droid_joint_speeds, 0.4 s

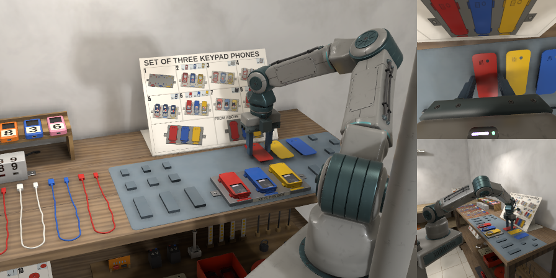R joints -106 -62 -120 92 -60 63 31, 503 -343 21, -1 -1 -100, -48 -88 1, 49. Torso joints 531. Base. Camera -242 778 716, 58 -68 -44, -76 -65 2

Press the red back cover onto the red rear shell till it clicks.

[0.08, 0.25, 0.14, 0.35, 0.10, -0.02, 0.21, 0.60, 0.000, 0.000, 0.000, 0.000]
